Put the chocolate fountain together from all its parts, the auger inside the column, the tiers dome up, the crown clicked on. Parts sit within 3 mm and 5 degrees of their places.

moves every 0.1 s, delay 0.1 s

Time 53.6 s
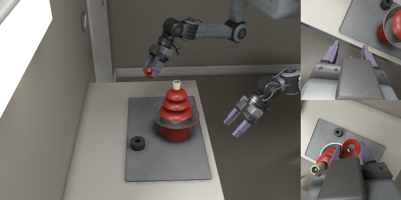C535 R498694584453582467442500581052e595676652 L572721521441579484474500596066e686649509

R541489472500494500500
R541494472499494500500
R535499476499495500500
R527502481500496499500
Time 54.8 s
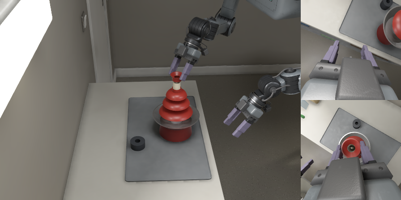C535 R522691568458582462433500574052e586674665 L571721521441579484474500596066e686649509

R500507500
R500507500
R499507500
R500507500
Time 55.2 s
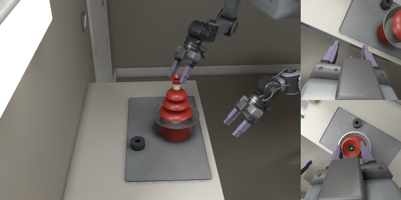C535 R522695568458582461433501574052e588675664 L571721521441579484474500596066e686649509

hold
hold
hold
hold
R500506501
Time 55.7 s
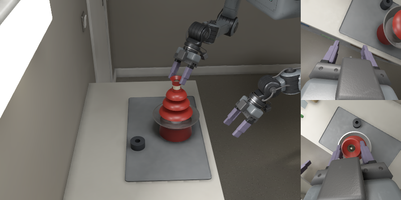C535 R522695568458582461433501574052e588675665 L571721521441579484474500596066e686649509

R501511502
R503516502
R503519503
R503520503
